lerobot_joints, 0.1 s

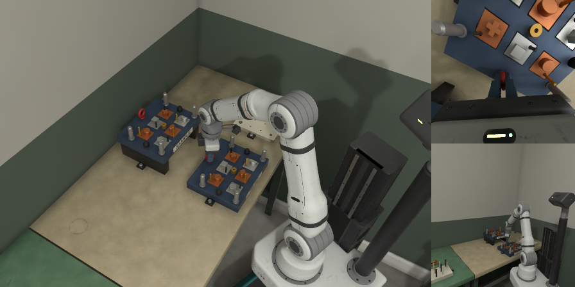R joints 89 17 114 0 48 122, 70 -457 60, 0 0 -100, 51 86 0, 8. Torso joints 422. Base. Camera 651 253 1142, -44 -51 -74, -79 61 4
{"j1.pos": 88.7, "j2.pos": 17.5, "j3.pos": 114.4, "j4.pos": 0.0, "j5.pos": 48.1, "j6.pos": 122.2, "grip.pos": 7, "t1.pos": 421.6, "forward.pos": 0.0, "left.pos": 0.0, "turn_left.pos": 0.0}

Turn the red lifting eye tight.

{"j1.pos": 88.7, "j2.pos": 17.5, "j3.pos": 114.4, "j4.pos": 0.0, "j5.pos": 48.1, "j6.pos": 150.2, "grip.pos": 0, "t1.pos": 421.5, "forward.pos": -0.1, "left.pos": 0.0, "turn_left.pos": 0.0}
